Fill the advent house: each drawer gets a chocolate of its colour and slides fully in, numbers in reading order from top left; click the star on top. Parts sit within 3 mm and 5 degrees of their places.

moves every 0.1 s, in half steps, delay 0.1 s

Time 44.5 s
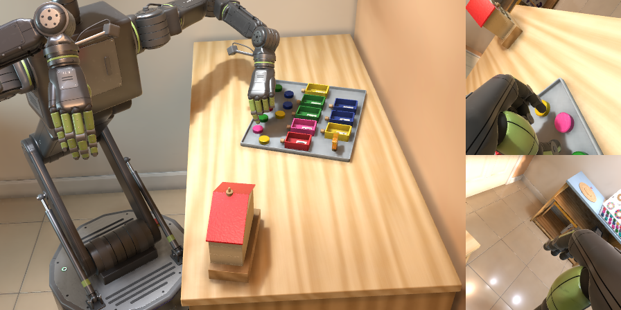C538 R423662477500600500529500404096t515488623i521606624m504606625r487607622l472604602e344636485 L512739609506600498527501596025t515481625i515425625m506456574r490460566l479461560e473683689

L520506552505502511500
L511502527504502505500
hold
hold
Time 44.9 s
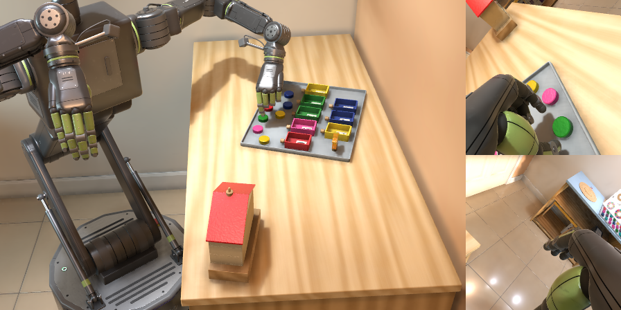C538 R423662477500600500529500404096t515488623i521606624m504606625r487607622l472604602e344636485 L515740616500600499528501596025t515481625i515425625m506456574r490460566l479461560e472683690

L498498499
hold
hold
L499498497
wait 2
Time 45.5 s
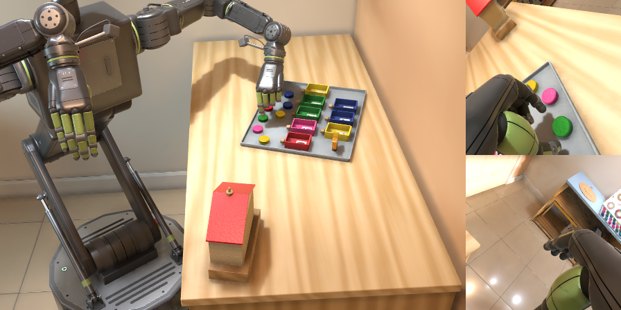C538 R423662477500600500529500404096t515488623i521606624m504606625r487607622l472604602e344636485 L515740616501600500528500596025t515481625i515425625m506456574r490460566l479461560e472683690

hold
L492514502
L488530504502500501500t500494500i500505500
L489536502i500511500
